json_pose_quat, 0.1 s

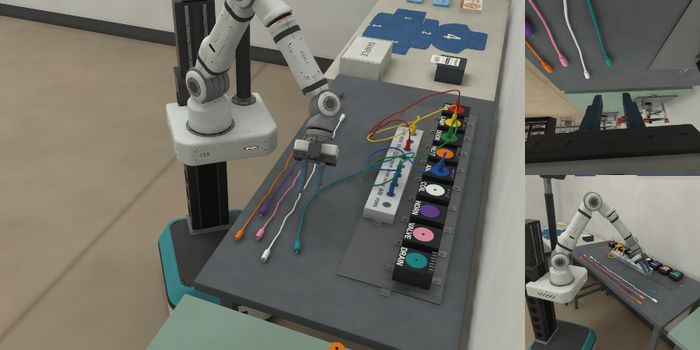R 610 156 137, 61 -37 -70, 52 86 0, 29. Base. Camera 1651 -252 994, -78 21 -59, 26 96 0
{"arm": {"position": [0.610, 0.156, 0.137], "rotation": [0.372, 0.248, 0.888, -0.104], "gripper": 0.029}, "base": [0.000, 0.000, 0.000]}

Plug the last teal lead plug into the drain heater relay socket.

{"arm": {"position": [0.615, 0.141, 0.101], "rotation": [0.424, 0.198, 0.878, -0.097]}}
